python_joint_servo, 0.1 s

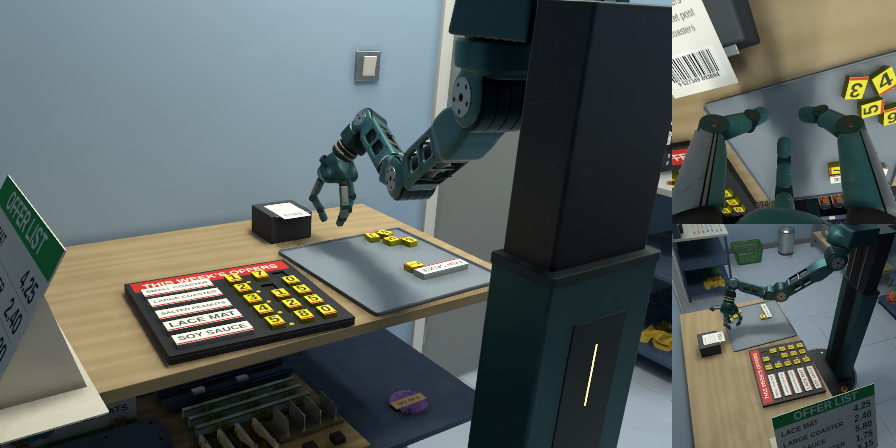R joints 15 48 62 35 -90 125, 638 -89 864, -3 1 -100, -69 -73 1, 41, tips 0 -29 153, 25 14 153, -25 14 153. Torso joints 606. Base. Camera -674 781 1377, 79 -52 -32, -54 -84 5
arm.servo_j([0.269, 0.836, 1.089, 0.604, -1.575, 2.181])
arm.gripper.move(0.041)
arm.move_thumb(0.000, -0.029, 0.153)
arm.move_index(0.025, 0.014, 0.153)
arm.move_middle(-0.025, 0.014, 0.153)
torso.move(0.606)
base.move(0.000, 0.000, 0.000)

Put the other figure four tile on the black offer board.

arm.servo_j([0.370, 0.878, 1.023, 0.573, -1.500, 2.235])
arm.move_thumb(0.000, -0.028, 0.153)
